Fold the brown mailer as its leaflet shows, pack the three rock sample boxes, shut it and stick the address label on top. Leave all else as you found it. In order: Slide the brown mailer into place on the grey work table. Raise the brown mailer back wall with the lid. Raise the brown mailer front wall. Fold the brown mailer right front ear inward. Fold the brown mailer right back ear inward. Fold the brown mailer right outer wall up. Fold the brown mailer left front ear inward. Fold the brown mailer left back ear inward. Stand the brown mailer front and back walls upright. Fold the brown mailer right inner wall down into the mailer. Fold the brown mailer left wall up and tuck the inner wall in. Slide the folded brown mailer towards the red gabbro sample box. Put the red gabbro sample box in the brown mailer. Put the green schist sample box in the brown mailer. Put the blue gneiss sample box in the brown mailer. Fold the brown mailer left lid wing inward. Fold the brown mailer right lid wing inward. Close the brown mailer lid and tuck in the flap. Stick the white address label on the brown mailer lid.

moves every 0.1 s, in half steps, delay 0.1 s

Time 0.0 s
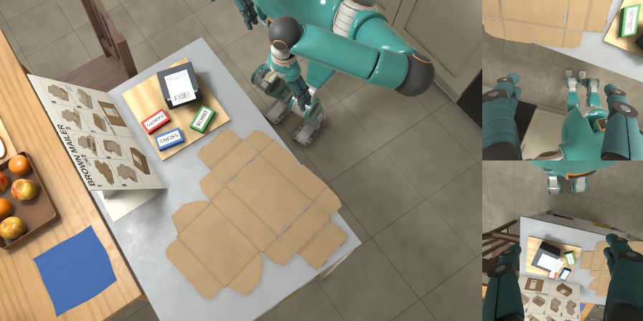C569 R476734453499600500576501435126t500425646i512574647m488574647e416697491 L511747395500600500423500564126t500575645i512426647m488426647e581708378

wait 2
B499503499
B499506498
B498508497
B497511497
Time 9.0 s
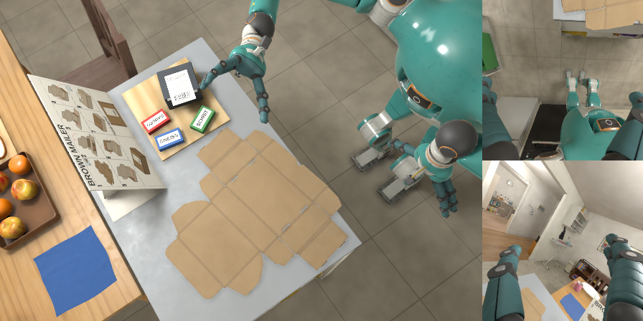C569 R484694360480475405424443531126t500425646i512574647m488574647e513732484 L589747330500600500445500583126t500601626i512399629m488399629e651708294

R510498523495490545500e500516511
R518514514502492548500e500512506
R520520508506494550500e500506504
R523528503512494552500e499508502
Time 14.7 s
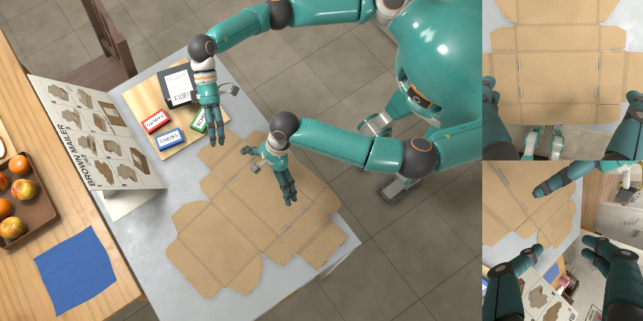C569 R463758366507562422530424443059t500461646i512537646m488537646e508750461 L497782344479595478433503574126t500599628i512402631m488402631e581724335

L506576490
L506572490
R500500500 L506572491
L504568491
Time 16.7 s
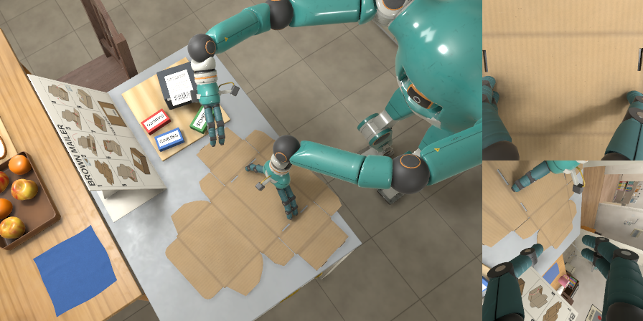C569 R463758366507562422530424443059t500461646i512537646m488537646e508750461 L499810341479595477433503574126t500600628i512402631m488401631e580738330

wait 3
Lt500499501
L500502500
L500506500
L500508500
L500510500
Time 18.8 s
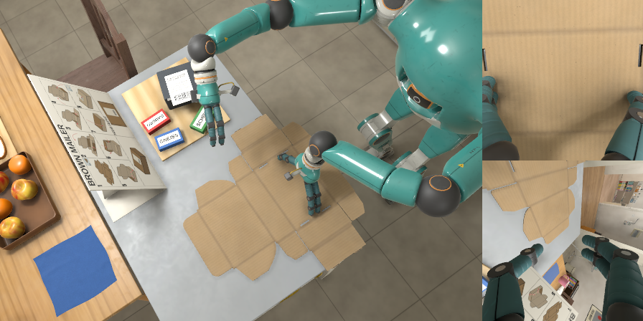C569 R463758366507562422530424443059t500461646i512537646m488537646e508750461 L520810346473595483452503588126t500600628i512402631m488400630e592730315

hold
hold
R495512496 L510516502
R491526494501500498500 L512516503t500495504m500503502
R490532494501502498500 L514516503
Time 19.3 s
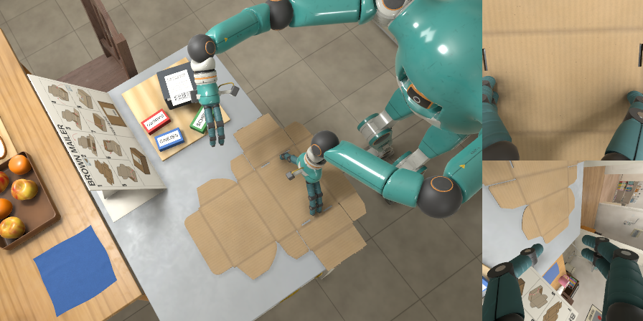C569 R463759366507562422530424443059t500461646i512537646m488537646e508750461 L521810347474595483452503588126t500600628i512402631m488400630e592730314

R488530493499502497500 L514516503
R488530493 L513516505
R490532494 L513516505m500504503
R490532494501502498500 L513516505501498498500t500495504
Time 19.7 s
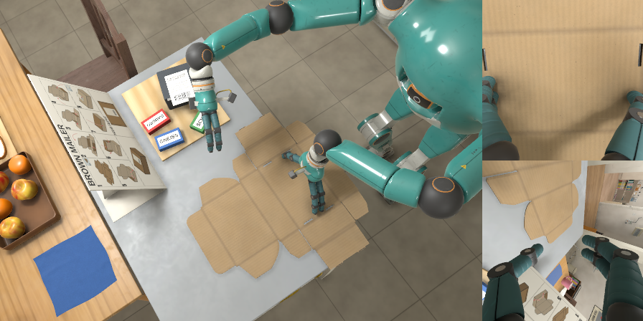C569 R461766364508561422528423443059t500461646i512537646m488537646e508753459 L522810347474595483452503588126t500600628i512402631m488400630e593729314

R488530493 L514516503
R488528493501502498500 L514516503
R490530494 L513516505t500494504m500505503
R489530496 L513516505
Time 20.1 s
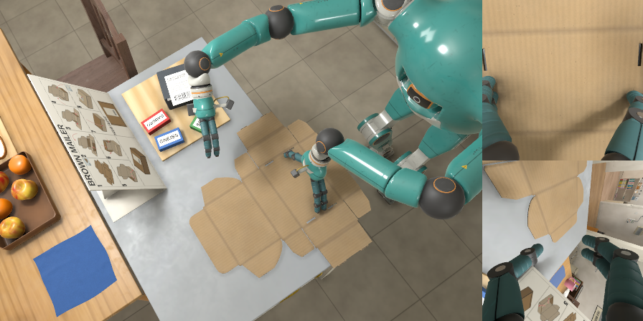C569 R458772363508562422527423442059t500461646i512537646m488537646e509755456 L524810348474595483452502587126t500600628i512402631m488400630e593729313

R489530496499502497500 L513516505
R490530494 L513516505500498500500m500505503
R490530494 L513514505m500505503
R491524494 L517498507
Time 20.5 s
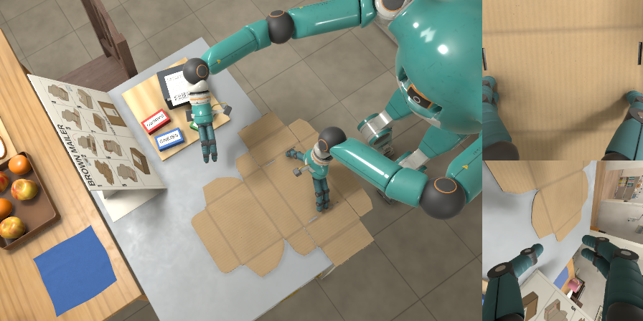C569 R456779362508561421525422442059t500461646i512537646m488537646e509758454 L526810349474595482451503587126t500599628i512402631m488401630e593729313

R496518494 L520484510
R496520494 L525476514501498498500
R497530492 L531474519t500501499m500499499
R496540490 L534488522500498500500t500504497m500497498
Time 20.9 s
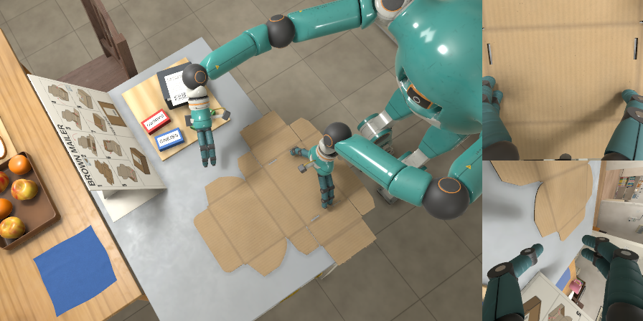C569 R455784361508561421525422442059t500461646i512537646m488537646e509759451 L530807351475595482450503587126t500594631i512402631m488405633e595726312

R494544487501500498500 L534500522m500496498e504486501
R495542485 L527512517t500503498
R498536484 L519520512503498499500
R497536486 L512528509
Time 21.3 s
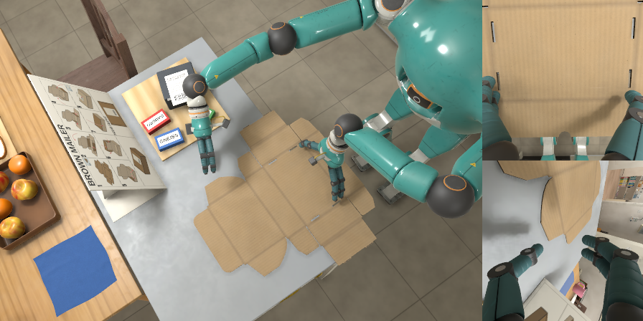C569 R454793358508561422524422442059t500461646i512537646m488537646e511761446 L537806356474595482450503586126t500598629i512402631m488401631e596724313

R496530488 L507526505500500500500
R497518492 L503516503
L502508501
hold
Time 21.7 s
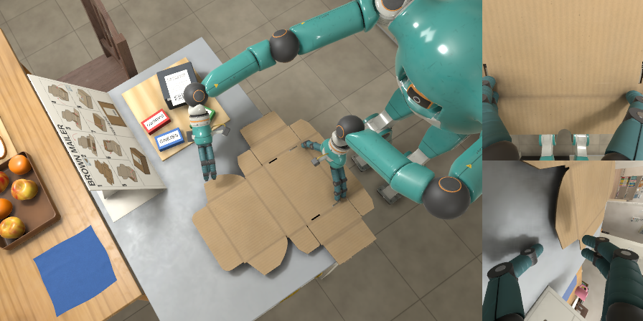C569 R453799356508561422524422442059t500461646i512537646m488537646e512762440 L538811357475595482449502586126t500599628i512402631m488400630e595726313

Lm500501501
R500500500
L498504499m500502501
L498506499
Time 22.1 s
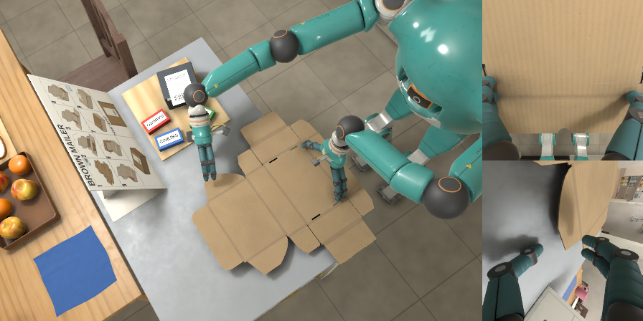C569 R453799356508562422524423442059t500461646i512537646m488537646e512762440 L538811357475595483449502586126t500599628i512402631m488400630e595726313

hold
L500502500
hold
hold
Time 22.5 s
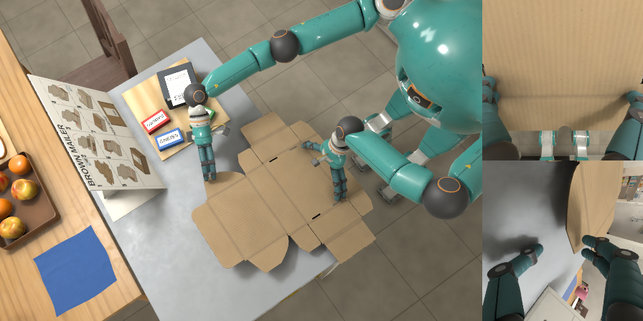C569 R453799356508562422524423442059t500461646i512537646m488537646e512762440 L538811357475595482449503586126t500599628i512402631m488401631e594727313

hold
R509500482
R519500464
R524500456
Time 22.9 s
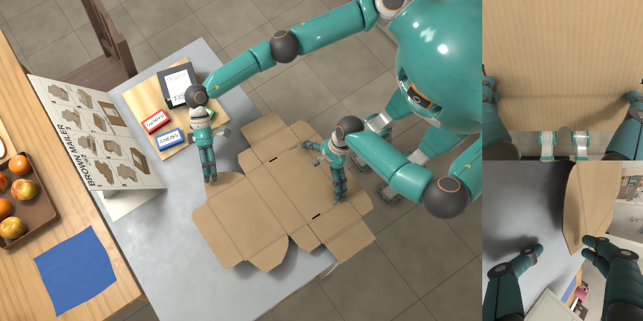C569 R455799353508561422525422442059t500461646i512537646m488537646e513762440 L538811357475595482449503586126t500599628i512402631m488401631e594727313

R523500458
R523500458
R522498461499498502500t500501500 L501498498t500496504i500505503m500505503
R520490478499494508500t500504500i500497500m500497500 L509478495499502504500t500488510i500513508m500513508
